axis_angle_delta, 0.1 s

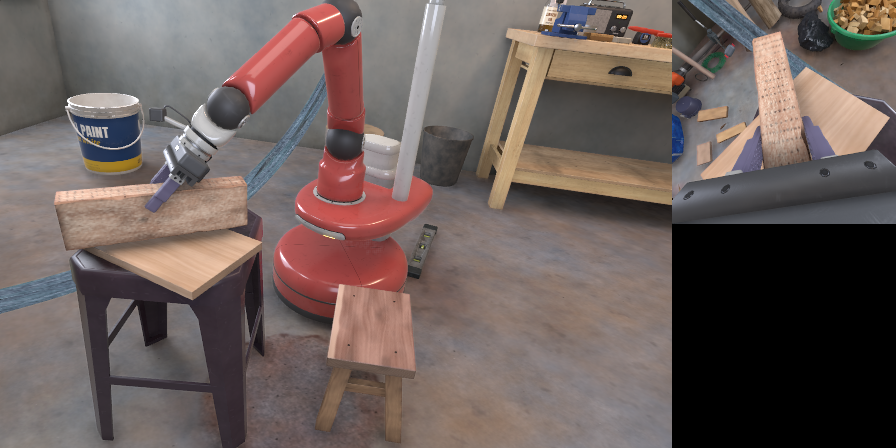R 682 -27 570, 59 -32 -75, -48 -88 0, 49. Camera 1089 641 935, -75 -47 -47, -57 82 10

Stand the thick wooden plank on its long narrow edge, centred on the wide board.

position: 0.0 0.0 -0.4; gripper: 3.9
